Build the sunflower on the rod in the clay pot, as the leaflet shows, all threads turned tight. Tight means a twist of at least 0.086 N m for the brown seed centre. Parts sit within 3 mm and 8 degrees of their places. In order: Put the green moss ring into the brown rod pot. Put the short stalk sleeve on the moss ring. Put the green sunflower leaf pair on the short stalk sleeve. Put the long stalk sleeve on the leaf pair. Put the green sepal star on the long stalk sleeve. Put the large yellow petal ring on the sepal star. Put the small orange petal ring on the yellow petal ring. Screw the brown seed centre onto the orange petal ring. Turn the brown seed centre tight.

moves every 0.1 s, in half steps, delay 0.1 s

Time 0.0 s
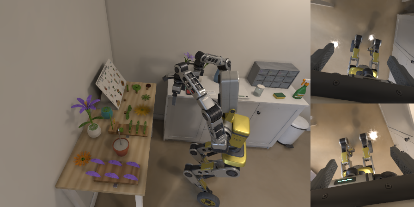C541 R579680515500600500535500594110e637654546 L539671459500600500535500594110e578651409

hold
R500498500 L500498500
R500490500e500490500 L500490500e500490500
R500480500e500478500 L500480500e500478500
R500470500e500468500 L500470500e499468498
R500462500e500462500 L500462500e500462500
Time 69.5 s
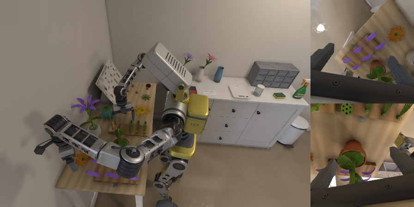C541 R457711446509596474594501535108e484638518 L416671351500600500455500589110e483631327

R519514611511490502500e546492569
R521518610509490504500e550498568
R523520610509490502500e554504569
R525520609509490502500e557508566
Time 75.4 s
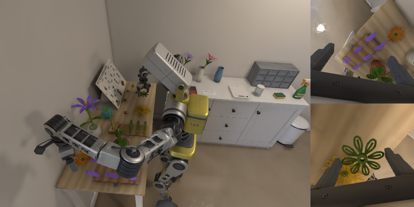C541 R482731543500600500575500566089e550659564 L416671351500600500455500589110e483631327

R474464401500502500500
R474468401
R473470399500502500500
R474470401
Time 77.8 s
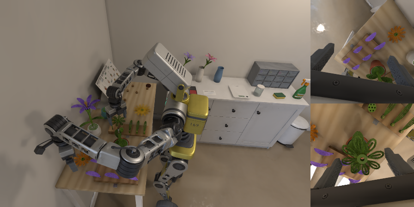C541 R450693429501600500574499567088e479638495 L416671351500600500455500589110e483631327

hold
R502502483
R506504464
R509506446
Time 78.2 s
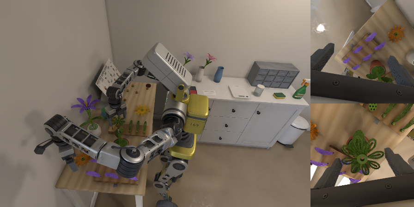C541 R451693425500600500574500567088e478638492 L416671352500600500455500589110e483631327

R509508442
R506510457
R505514478
R502516493
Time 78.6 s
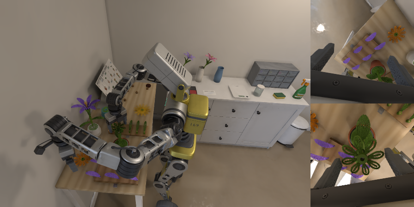C541 R452695416501600500574500567088e478639484 L416671351500600500455500589110e483631327

R500516498
hold
hold
R500502502
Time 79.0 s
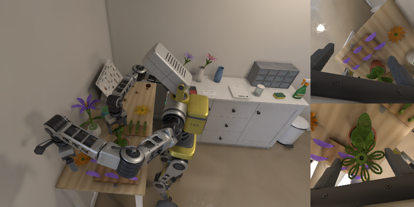C541 R452697416500600500574500567088e478641483 L416671351500600500455500589110e483631327

hold
hold
hold
R502500500
hold
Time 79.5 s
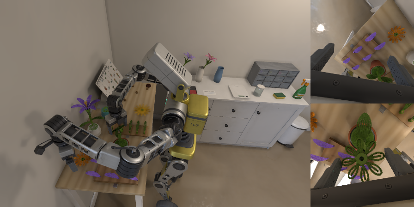C541 R452698416500600500574500567088e478641483 L416671351500600500455500589110e483631327

R503500497
hold
hold
hold
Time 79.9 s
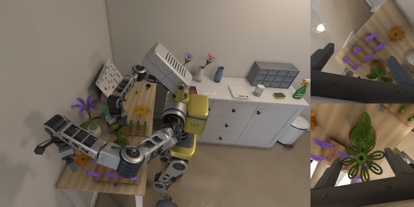C541 R452698416500600500574500567088e478641483 L416671351500600500455500589110e483631327

R500500500500500500497
hold
hold
hold
R502496500
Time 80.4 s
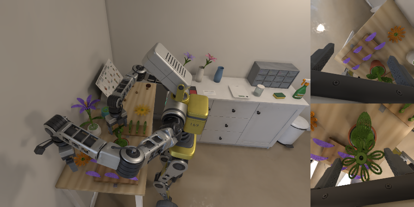C541 R452698415500600500574500567086e478641483 L416671351500600500455500589110e483631327

R502488500
R505480497
R510478489
R510484489
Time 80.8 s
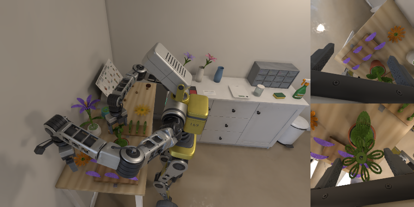C541 R453695415500600500574500567085e478640483 L416671351500600500455500589110e483631327

hold
hold
R501504498
R505506495
